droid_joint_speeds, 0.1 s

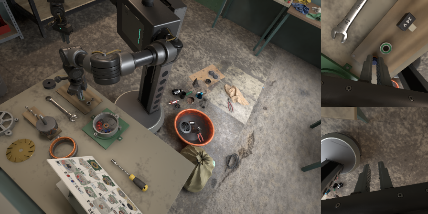R joints 114 48 -123 128 -69 4 -50, 418 -322 122, 0 0 -100, 60 -80 0, 18. L joints 102 12 -115 100 -66 8 -45, 509 102 87, 1 -1 -100, -67 -74 0, 11. Torso joints 726. Base. Camera 646 783 973, -45 -37 -81, -80 58 18

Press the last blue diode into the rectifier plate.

[0.01, 0.00, 0.00, 0.00, -0.01, 0.01, 0.00, 0.84, 0.14, 0.58, -0.17, 0.35, 0.08, -0.07, -0.53, 1.00, -0.005, 0.000, 0.000, 0.00]
